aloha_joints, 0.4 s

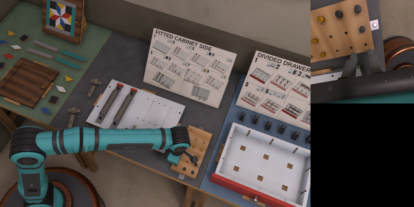R joints 71 9 95 1 76 -149, 290 -645 59, 1 1 -100, -98 20 0, 26. Camera -249 -678 1425, 51 11 -85, 21 -98 -1
[1.233, 0.164, 1.661, 0.011, 1.323, -2.600, 0.24]

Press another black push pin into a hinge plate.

[1.280, 0.223, 1.597, 0.004, 1.318, -2.645, 0.24]
